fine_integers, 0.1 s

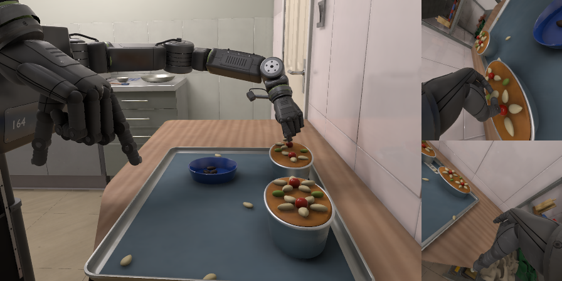R 419 -309 1166, 0 0 -100, 99 13 0, 61, tips 12 -11 103, 13 89 104, 5 36 62, -8 33 55, -18 33 50. L 641 288 1015, 25 5 -97, -19 98 0, 3, tips 15 -26 91, 15 -48 92, 6 -37 56, -9 -35 50, -18 -34 45. Base. Camera 607 -600 1273, -19 94 -28, 98 19 -2
41866,-30898,116569,20758,23568,42,6076,1246,-1064,10310,1314,8909,10383,523,3633,6205,-822,3324,5514,-1806,3311,4964,64066,28797,101516,-2709,28770,394,345,1468,-2643,9068,1530,-4821,9163,570,-3675,5567,-864,-3523,4959,-1821,-3383,4527,0,0,0

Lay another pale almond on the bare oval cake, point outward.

41867,-30897,116557,20758,23573,40,6070,1245,-1010,10350,1326,8854,10388,524,3634,6215,-824,3325,5517,-1833,3315,4918,66758,31736,101271,-4297,28511,643,21,1490,-3118,8843,1591,-4472,9009,566,-3672,5496,-857,-3568,4860,-1817,-3484,4456,-22,-5,1
